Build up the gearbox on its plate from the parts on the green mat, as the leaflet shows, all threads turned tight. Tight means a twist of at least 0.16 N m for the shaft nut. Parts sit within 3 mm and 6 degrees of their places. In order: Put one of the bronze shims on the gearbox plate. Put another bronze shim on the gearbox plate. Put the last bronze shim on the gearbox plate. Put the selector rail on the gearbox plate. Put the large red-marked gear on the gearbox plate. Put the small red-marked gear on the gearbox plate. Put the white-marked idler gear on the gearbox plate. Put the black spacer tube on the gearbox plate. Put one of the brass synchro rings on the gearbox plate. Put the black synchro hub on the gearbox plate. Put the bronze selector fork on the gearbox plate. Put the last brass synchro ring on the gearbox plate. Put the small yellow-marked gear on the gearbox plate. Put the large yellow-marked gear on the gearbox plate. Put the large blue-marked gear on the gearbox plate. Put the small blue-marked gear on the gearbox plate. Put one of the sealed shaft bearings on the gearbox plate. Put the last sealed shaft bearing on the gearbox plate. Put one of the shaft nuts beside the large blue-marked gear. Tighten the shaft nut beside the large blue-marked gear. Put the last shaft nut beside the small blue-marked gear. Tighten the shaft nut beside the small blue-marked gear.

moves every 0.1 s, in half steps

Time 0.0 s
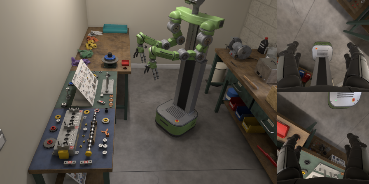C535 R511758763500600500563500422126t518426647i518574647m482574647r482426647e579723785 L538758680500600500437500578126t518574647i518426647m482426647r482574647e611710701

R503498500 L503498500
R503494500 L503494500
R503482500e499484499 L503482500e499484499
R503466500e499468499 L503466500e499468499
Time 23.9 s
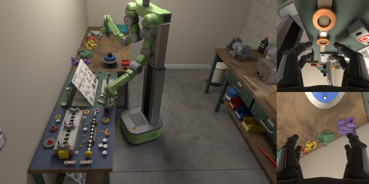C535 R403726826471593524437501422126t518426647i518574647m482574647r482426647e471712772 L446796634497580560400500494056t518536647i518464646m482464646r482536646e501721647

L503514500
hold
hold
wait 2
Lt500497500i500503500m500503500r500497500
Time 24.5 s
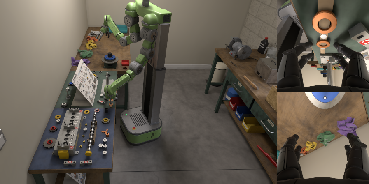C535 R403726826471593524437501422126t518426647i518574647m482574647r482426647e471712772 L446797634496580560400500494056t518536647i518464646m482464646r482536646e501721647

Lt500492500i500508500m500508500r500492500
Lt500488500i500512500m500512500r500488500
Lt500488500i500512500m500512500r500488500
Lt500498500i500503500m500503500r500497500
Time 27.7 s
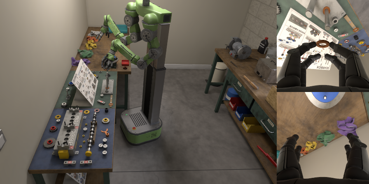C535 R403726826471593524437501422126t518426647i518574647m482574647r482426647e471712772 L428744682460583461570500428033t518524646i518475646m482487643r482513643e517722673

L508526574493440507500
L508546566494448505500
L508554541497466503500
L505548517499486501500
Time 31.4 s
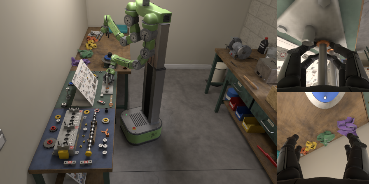C535 R403726827471593524437500422126t518426647i518574647m482574647r482426647e471712772 L429793694473580446589499455033t519524646i518475646m482487643r482513643e507730683

Lt500501500m500498500r500502500
Lt500502500i500498500m500497500r500503500
Lt500502500i500497500m500497500r500503500
Lt500506500i500493500m500492501r500508501
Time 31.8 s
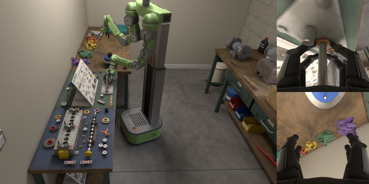C535 R403726827471593524437501422126t518426647i518574647m482574647r482426647e471712772 L429793694473580446589499455037t519527647i518474646m482485643r482515643e507730683

Lt500504500i500492500m500488502r500512502
Lt500503500i500491501m500488503r500512503
Li500493501m500491502r500509502
L503496500m500495501r500505501
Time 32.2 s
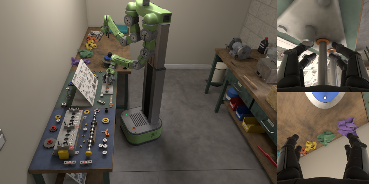C535 R403726827471593524437501422126t518426647i518574647m482574647r482426647e471712772 L429793694473579446589499455049t519531647i518466646m482472646r482527646e507730683

L503484500i500496501m500497501r500503501
L501474499i500500501
L501480499i500504500
Li500506500
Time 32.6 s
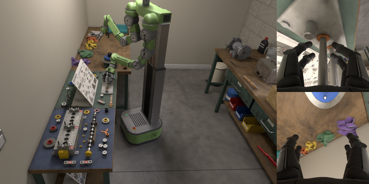C535 R403726827471593524437501422126t518426647i518574647m482574647r482426647e471712772 L429790694473580446589499455051t519531647i518464647m482469647r482531647e508730682

L503498497
hold
hold
hold
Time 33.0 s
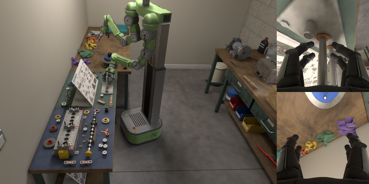C535 R403726827471593524437501422126t518426647i518574647m482574647r482426647e471712772 L429790694473579446589499455047t519531647i518469647m482469647r482531647e508730682

L503474500t500501500i500499500m500498500r500502500
L503448500
L503420500
R504498499 L501402499
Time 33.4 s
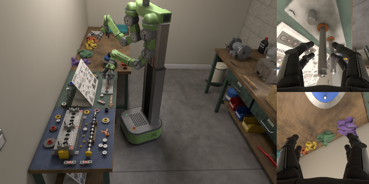C535 R403726827471593524437501422126t518426647i518574647m482574647r482426647e471712772 L430777694473580446589500454048t519532647i518468647m482468647r482532647e509729682

L496392493500496500500
L491394481501492499500
L481410455503482497500
L475432428506472497500
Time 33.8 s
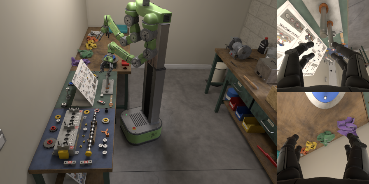C535 R404726827471593524437500422126t518426647i518574647m482574647r482426647e471712772 L427757688478581446593500462048t519532647i518468647m482468647r482532647e505723682

Re500502500 L476464405506470497500e472474485
L484492393506472497500e483488475
L505512390504480499500e506506471
L525518394503488500500e531520466
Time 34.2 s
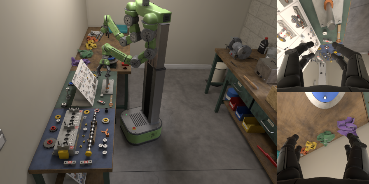C535 R403727826471593524437501422126t518426647i518574647m482574647r482426647e471712772 L425756665490584447598499479048t519532647i518468647m482468647r482532647e502721677

L543518399501494501500e550520466
L553520403
L557522405499496501500
L558522407497490500500
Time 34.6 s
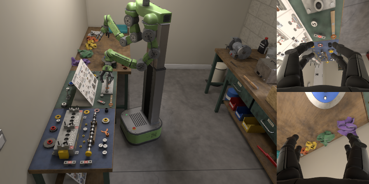C535 R404726827471593524437500422126t518426647i518574647m482574647r482426647e471712773 L436760644491584447599500483048t519532647i518468647m482468647r482532647e514726671

L554522411494480500500
L545522413493470501500
L535522422494464500500
L524522435494464500500
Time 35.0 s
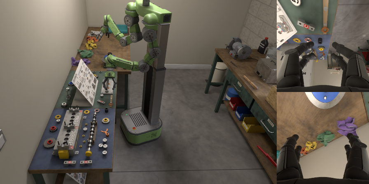C535 R403726826471593524437500422126t518426647i518574647m482574647r482426647e471712773 L444765626503583444600500505048t519532647i518468647m482468647r482532647e518728669

L517526444494462500500
L514532450494462500500
L511546455494464500500
L509560462496468498500
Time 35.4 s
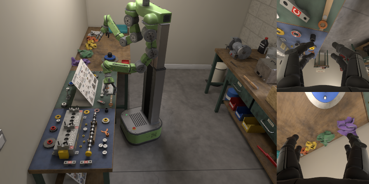C535 R403726826471593524437500422126t518426647i518574647m482574647r482426647e471712773 L447774616519580444595500532048t519532647i518468647m482468647r482532647e511728667

L507562475497478500500
L503554489499488501500
L503530497
L503508500
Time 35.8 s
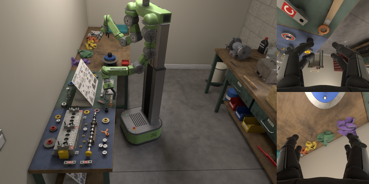C535 R403726826471593524437501422126t518426647i518574647m482574647r482426647e471712773 L447783613524580445592500540048t519532647i518468647m482468647r482532647e507730665

L503500500
hold
L501502499
L501518499
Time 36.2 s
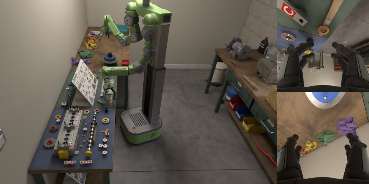C535 R403726827471593524437501422126t518426647i518574647m482574647r482426647e471712773 L448784613524580445592500540048t519532647i518468647m482468647r482532647e508730666

L501536499
L503546500
L503550500
L503542500500502500500
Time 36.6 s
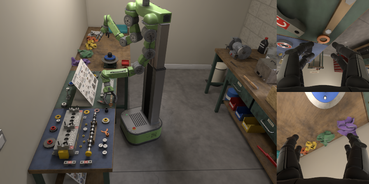C535 R403726826471593524437501422126t518426647i518574647m482574647r482426647e471712773 L448794613524580445592500540048t519532647i518468647m482468647r482532647e507731665

L503530500
L503516500
hold
hold
hold
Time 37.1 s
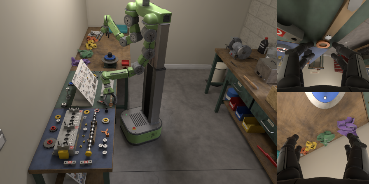C535 R403726826471593524437501422126t518426647i518574647m482574647r482426647e471712773 L448797613524580445592500539048t519532647i518468647m482468647r482532647e506731665

Li500500499
Lt500494500i500506500m500506500r500494500
Lt500489500i500511500m500511500r500489500
Lt500497499i500505499m500505499r500495499
Lt500499500i500501500m500501500r500499500
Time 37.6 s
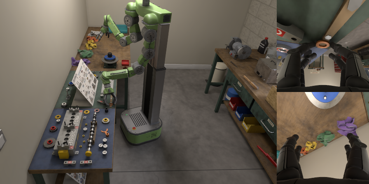C535 R403726826471593524437501422126t518426647i518574647m482574647r482426647e471712773 L448797613524580445592500539035t519525647i518474647m482475647r482525647e506731665

Li500501500m500504500r500496500
Lt500495499i500506499m500505499r500495499
Lt500492498i500511497m500511497r500489497
Lt500491497i500513496m500511496r500489496
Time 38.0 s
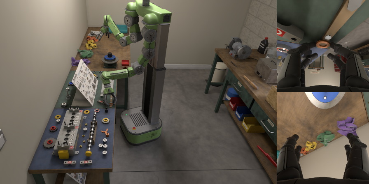C535 R403726826471593524437501422126t518426647i518574647m482574647r482426647e471712773 L448797613524580445592500539034t519525646i518475647m482480646r482520646e506731665

L500494500t500492498
L500486500t500491498i500513497m500505499r500495499
L503472500m500502500r500498500
L503458500
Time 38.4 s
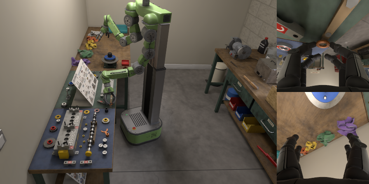C535 R403726826471593524437501422126t518426647i518574647m482574647r482426647e471712773 L448794613524580445592500539033t519524646i518475646m482488643r482512643e507731665

L503440500
L501422501501502501500
L501408507503508500500
L501400510503512500500
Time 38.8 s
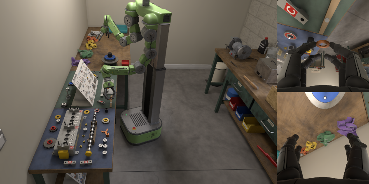C535 R403726826471593524437501422126t518426647i518574647m482574647r482426647e471712773 L448778614521581445593500536033t519524646i518475647m482488643r482512643e509730666

L498400518506518500500
L492406526510524502500
L479420533508528500500
Re500502500 L461436538506530500500e487474504
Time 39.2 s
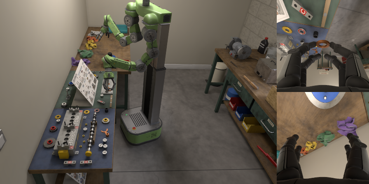C535 R404726826471593524437501422126t518426647i518574647m482574647r482426647e471712773 L445759619511584447598500520033t519524646i518475647m482488643r482512643e511726667

L450452534503522500500
L452466522497510500500
L466478510494502500500
L484490503
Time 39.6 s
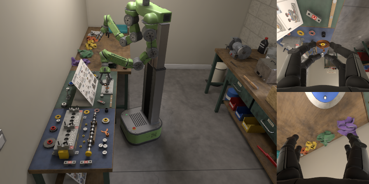C535 R403726827471593524437501422126t518426647i518574647m482574647r482426647e471713773 L435751625505583445600500510033t519524646i518475647m482488643r482512643e505722667

L500496500
hold
hold
hold
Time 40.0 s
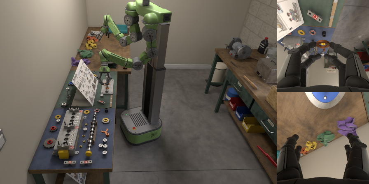C535 R404726826471593524437500422126t518426647i518574647m482574647r482426647e471713773 L435750625505583445600500510033t519524646i518475647m482488643r482512643e504721667

B499500499
B493504494
B482511484
B470519473
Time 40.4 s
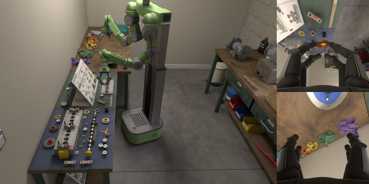C535 R408727829472593525435501424126t518426647i518574647m482574647r482426647e476713773 L435751627505583445600499508033t519524646i518475647m482488643r482512643e507721667

B461526464
B454531458
B450533455
B451533455
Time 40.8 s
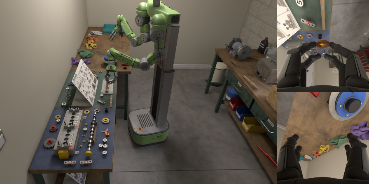C535 R446726837474593528427500432126t518426647i518574647m482574647r482426647e505713774 L449750633497583444600500496033t519524646i518475647m482488643r482512643e523722665

B456530458
B463525465
B473518475
B485510485
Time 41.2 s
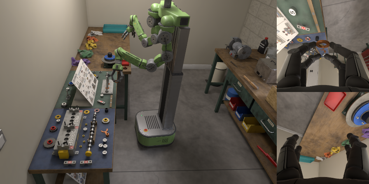C535 R478726840477592531420500440126t518426647i518574647m482574647r482426647e529713772 L459750637491583445599500485033t519524646i518475647m482488643r482512643e536721662

B497500492
B506488487
B512474474
B516462460
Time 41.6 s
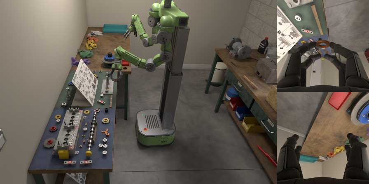C535 R482725847479592532417501444126t518426647i518574647m482574647r482426647e531713778 L453751645489584446598500480033t519524646i518475647m482488643r482512643e532721667

B519454451
B521451446
B521452447
B518458454
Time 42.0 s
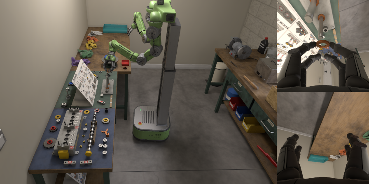C535 R492727881485593534409500458126t518426647i518574647m482574647r482426647e530713802 L433750686481583447594500465033t519524646i518475647m482488643r482512643e515721693

B514468465
B508481479
hold
hold
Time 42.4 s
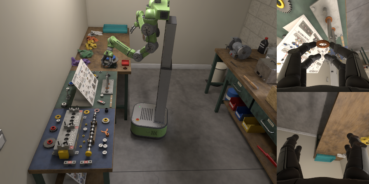C535 R500727895487593535407500464126t518426647i518574647m482574647r482426647e532713813 L426750705477583449591500459033t519524646i518475647m482488643r482512643e509722706

hold
hold
hold
hold
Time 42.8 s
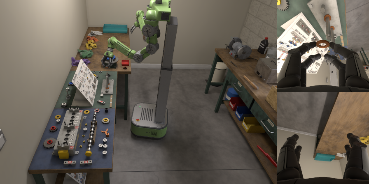C535 R500726892487593536407501464126t518426647i518574647m482574647r482426647e532713813 L427751702477583450591500459033t519524646i518475647m482488643r482512643e508721705

hold
hold
hold
hold
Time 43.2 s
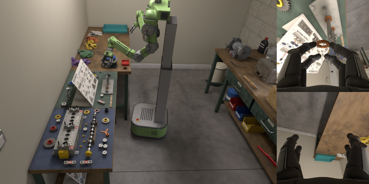C535 R500727894487593535407500464126t518426647i518574647m482574647r482426647e532713813 L427750704477583449591500459033t519524646i518475647m482488643r482512643e508721705

L501518510
L502540526499498501500
L503566527496492501500
L509586519496486501500
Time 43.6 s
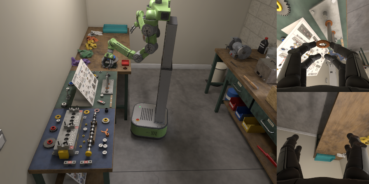C535 R500726893487593535407501464126t518426647i518574647m482574647r482426647e532713813 L427759707478582447592500462033t519524646i518475647m482488643r482512643e508724707

L513594502496486504500
L515594487496486504500
L512580484
L508558490501496501500
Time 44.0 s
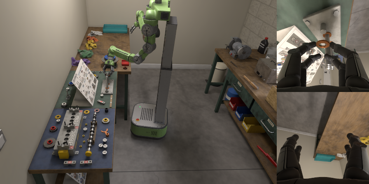C535 R500726894487593535407501464126t518426647i518574647m482574647r482426647e532713813 L429778706482580442596500471033t519524646i518475647m482488643r482512643e509728707

L503530497
hold
hold
hold
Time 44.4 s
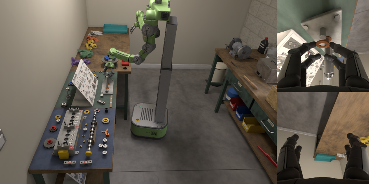C535 R500726894487593535407501464126t518426647i518574647m482574647r482426647e532713813 L429782706483580443596500471033t519524646i518475647m482488643r482512643e509729707

hold
hold
L501514499
L501530499
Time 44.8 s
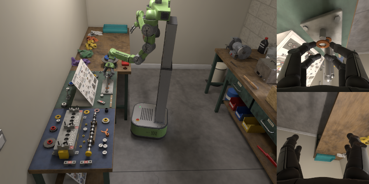C535 R500726894487593535407501464126t518426647i518574647m482574647r482426647e532713813 L429784706483580443596500471033t519524646i518475647m482488643r482512643e509729707

L501530499
L500520500
L501510499500500500500
hold
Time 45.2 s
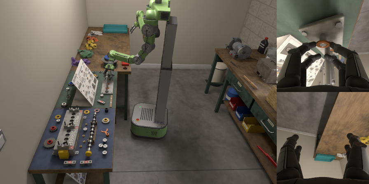C535 R500726894487593535407501464126t518426647i518574647m482574647r482426647e532713813 L429788706483580443596500471033t519524646i518475647m482488643r482512643e508729707

hold
hold
L503506497
L501512499
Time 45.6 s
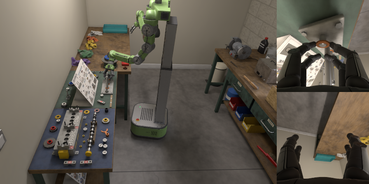C535 R500726894487593535407501464126t518426647i518574647m482574647r482426647e532713813 L429789706483580443596500471033t519524646i518475647m482488643r482512643e508729707

L501516499
L501516499
L501516499
L503514497
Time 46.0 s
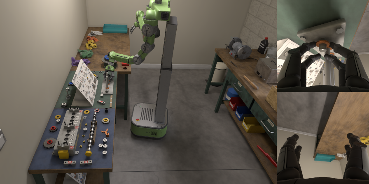C535 R500726894487593535407501464126t518426647i518574647m482574647r482426647e532713813 L429793706483580442596500471033t519524646i518475647m482488643r482512643e508730707

L503508497
hold
hold
Lt500496499i500507498
